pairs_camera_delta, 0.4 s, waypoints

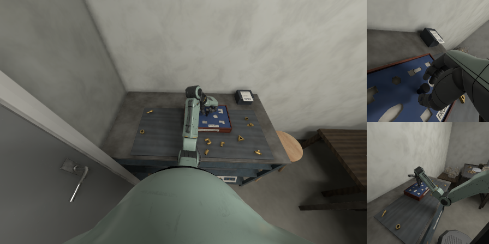R 168 -74 856, 5 60 80, 90 -38 22, 38, tips 20 28 149, 31 84 150, 8 85 149, -13 49 78. Base. Camera 1544, 0 -60 -80

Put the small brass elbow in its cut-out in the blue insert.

position x=+15 y=+15 z=-43 rotation rx=-0.2 ry=-5.4 rz=-6.1 grip=-1 thumb thumb_x=+0 thumb_y=+0 thumb_z=+0 index index_x=+0 index_y=+0 index_z=+0 middle middle_x=+0 middle_y=+0 middle_z=+0 ring ring_x=+0 ring_y=+0 ring_z=+1 | base forward=+0 left=+0 turn_left=+0.1
